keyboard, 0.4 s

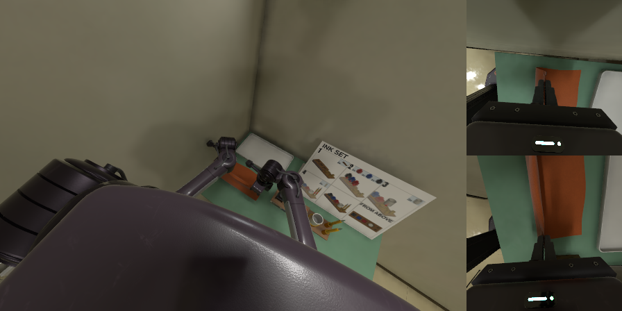R 110 724 257, -14 99 4, 59 6 80, 2. L -54 723 372, -14 99 4, 59 6 81, 2. Base. Camera 821, 0 85 52, 100 0 0

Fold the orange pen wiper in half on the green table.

R> d40 f38 w55 k5 j3 x2 L> d42 f39 w57 k5 j4 x2
